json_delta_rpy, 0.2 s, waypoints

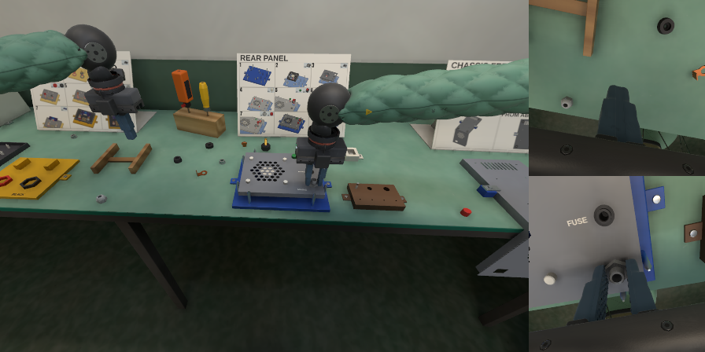R 586 -103 67, 0 0 -100, 2 -100 0, 21. L 659 402 149, 0 0 -100, 0 -100 0, 0. Base. Head 3 41. Camera 144 7 469, 75 4 -66, 5 -100 0

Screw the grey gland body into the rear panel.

{"right": {"position": {"x": -0.1, "y": 0.4, "z": -1.1}, "rotation": {"roll": -0.1, "pitch": 0.0, "yaw": -26.9}, "grip": 0.00}, "left": {"position": {"x": 0.1, "y": 0.1, "z": 0.2}}, "head": {"pan": 0.1, "tilt": 0.0}}
